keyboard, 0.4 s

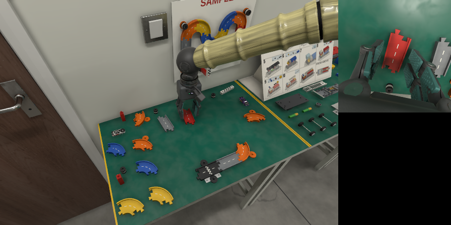R 51 545 529, 0 100 0, -98 0 -22, 51. Base. Camera 583, -4 72 69, 100 5 0

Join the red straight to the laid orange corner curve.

> f14
